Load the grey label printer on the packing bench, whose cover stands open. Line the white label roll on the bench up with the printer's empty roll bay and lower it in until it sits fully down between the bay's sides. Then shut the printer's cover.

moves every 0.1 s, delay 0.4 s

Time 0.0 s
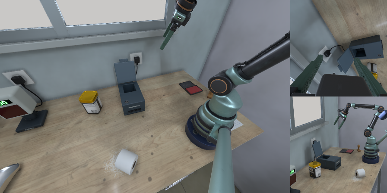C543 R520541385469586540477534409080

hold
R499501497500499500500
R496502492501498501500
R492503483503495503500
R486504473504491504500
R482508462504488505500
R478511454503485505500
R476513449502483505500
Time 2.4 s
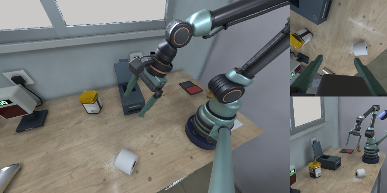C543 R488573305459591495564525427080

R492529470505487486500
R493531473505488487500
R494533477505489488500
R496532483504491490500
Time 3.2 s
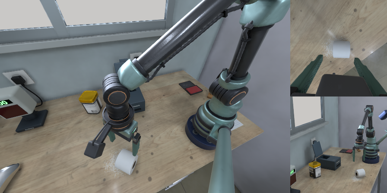C543 R481597282496600499590503457080

hold
hold
hold
R500503500
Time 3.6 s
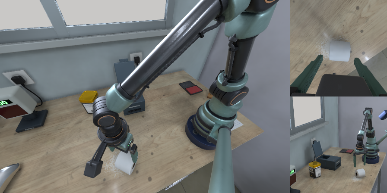C543 R481604281501600500592500462080

R500507500
R501513500
R501516501
R501515501
R500512500
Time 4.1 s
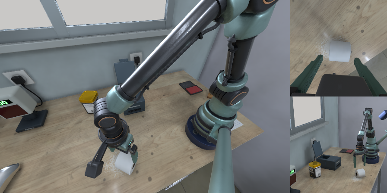C543 R481604281500600500592500462080

R500509500
R500505500
R500502500
hold
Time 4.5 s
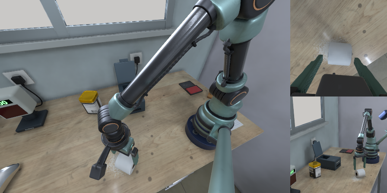C543 R481611281500600500592500461080

R500500500500500500460
R500500500500500500460
R500500500500500500460
R500500500500500500460
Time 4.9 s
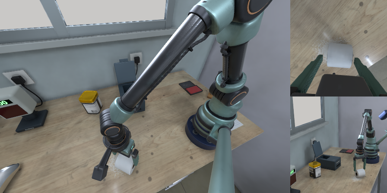C543 R481613281500600500592500461080

R500500500500500500490
R500500500500500500490
R500500500500500500490
hold
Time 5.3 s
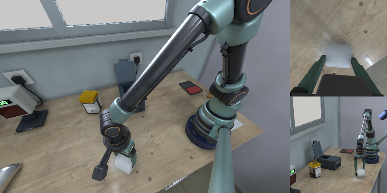C543 R481613281500600500592500461065

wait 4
R500494500
R500487501
R500475505500498500500
R499465512500497500500
R498461525500495500500
R497463537500493500500
R496469546500491500500
R496475551500489500500
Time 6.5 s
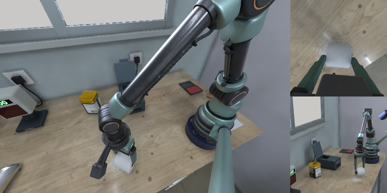C543 R481606282500600500593500463065

R496480554500489500500
R496484555500489500500
R496487556500489500500
R496490557500488500500
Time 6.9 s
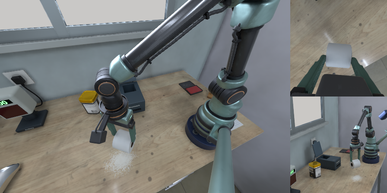C543 R480593295500600500596500471065

R496492557500488500500
R496494557500488500500
R496496558500488500500
R495498558500488500500
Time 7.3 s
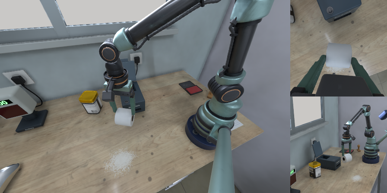C543 R478586318500600500599500487065

R495499558500488500500
R496501557500489500500
R496503555500489500500
R496506552500489500500
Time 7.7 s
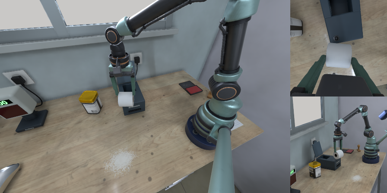C543 R477583341500600500600500504065

R496509544500491501500
R497511533500493501500
R498511520
R499509510500498500500
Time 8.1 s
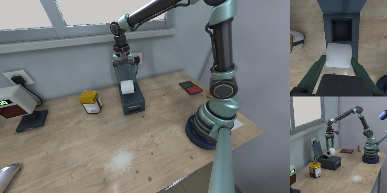C543 R474583367501600500598499522065

R499505504
hold
hold
hold
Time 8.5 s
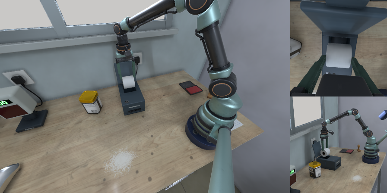C543 R473587379500600500595500530065

R500503500
R499506501
R499509501
R499509501
R500512501
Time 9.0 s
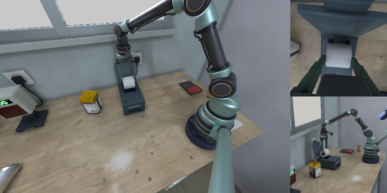C543 R473588379500600500595500530065

R500514501
R500515500
R500515500
R501516499
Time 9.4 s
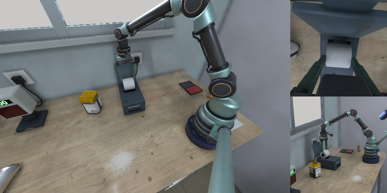C543 R473592380500600500595500530065

R500516500
R500514500
R500511500
R500507500
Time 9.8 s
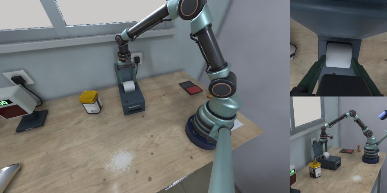C543 R473599380500600500595500530065

R500505500
hold
hold
hold
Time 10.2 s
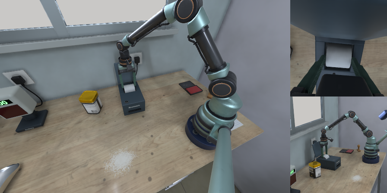C543 R473604380500600500595500530065

R500500500500500500515
hold
hold
hold
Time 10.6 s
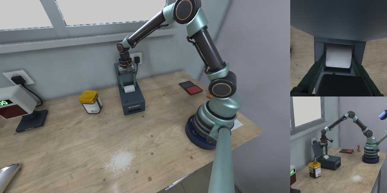C543 R473605380500600500595500530065

R500497499501498501500
R501491498502493503500
R500483498503488504500
R499475498504485505500
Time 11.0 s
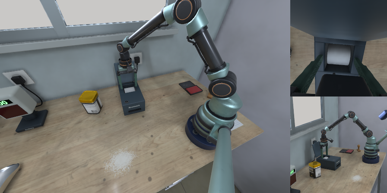C543 R473605380500600500595500530080

R498470499505483506500
R497468501506482506500
R497469503507482506500
R496470504507482505500
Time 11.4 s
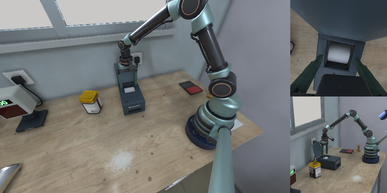C543 R473599379495600503590503544080

R495472506507482505500
R495473508508482504500
R495474509508483504500
R495475511509483504500
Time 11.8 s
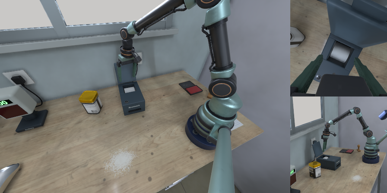C543 R472586380484598510575505566080

R494477513510483504500
R494479516510483503500
R494482518511483503500
R494486520511484502500
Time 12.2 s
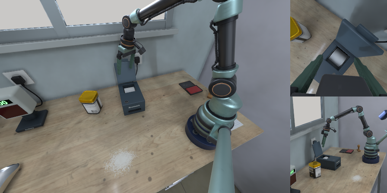C543 R469575383475595516556501583080

R495492520512484502500
R496498521513484501500
R497507520513484501500
R497518520513485500500
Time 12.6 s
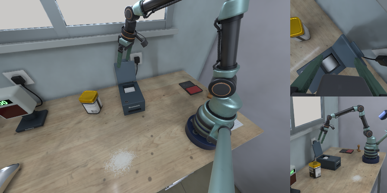C543 R467568389467592523537490592080

R499523515512486500500
R501522508510489500500
R504514497507492501500
R506503485
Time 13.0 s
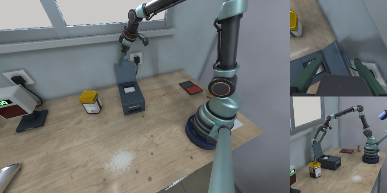C543 R465570398459586531513472595080

R508495474499499501500
R510494465497500502500
R510502461496499501500
R509515462495499500500
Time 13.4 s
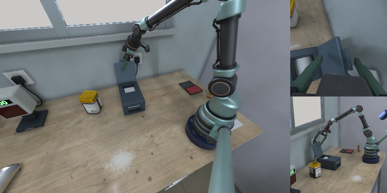C543 R466576398454582535502462592080

R509525463494500499500
R510530463494500498500
R511532467495500498500
R510532474496500498500
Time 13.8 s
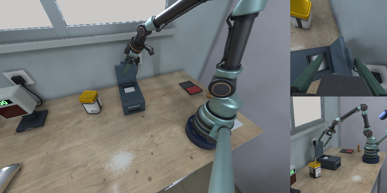C543 R470576385453582532502465594080

R508530480496500498500
R507525486497500498500
R507518483497500498500
R507510472496499498500
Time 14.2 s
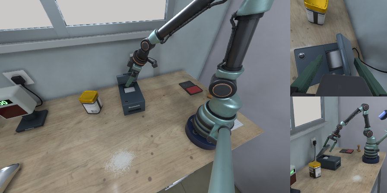C543 R475588372454585526501472596080

R508506464496499499500
R508506462496499501500
R506509470497499501500
R502512484
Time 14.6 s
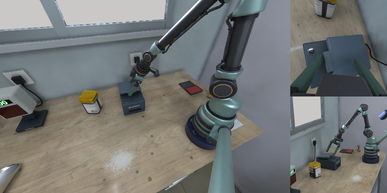C543 R478597364457588522501476597080

R500513494499500500500
R501512496
R502510496
R502512495
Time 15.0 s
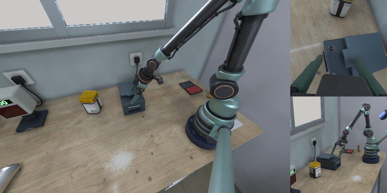C543 R481601352456588517499481598080

R502511495
hold
R502509495
hold
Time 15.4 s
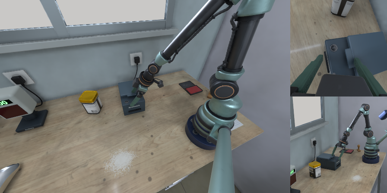C543 R481603351455587517499480598080

hold
R501505496
R500499497
R499487499499501499500
R497472500500501502500
R497461500501501504500
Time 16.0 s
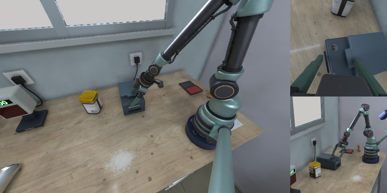C543 R481604351454587518499480598079

R499459499502500505500
R500464498502500506500
R500471497502500505500
R500480498501500503500
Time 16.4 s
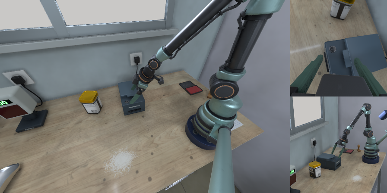C543 R481594351453586518500480598080

R500488499501500502500
R500495499
hold
R500500500
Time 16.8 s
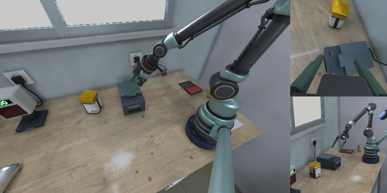C543 R481582351447583520502478597080

hold
hold
hold
hold
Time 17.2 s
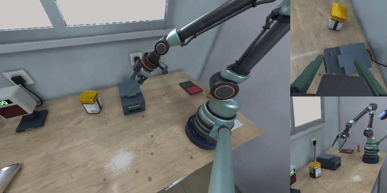C543 R481580350446582520502477597080

hold
hold
hold
hold
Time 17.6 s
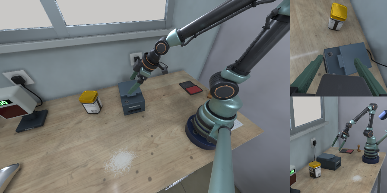C543 R481580350446582520502477597080

hold
hold
hold
hold
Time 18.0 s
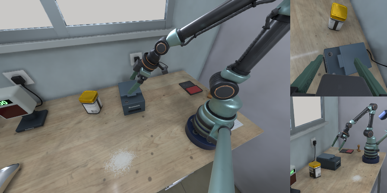C543 R481580350446582520502477597080

done
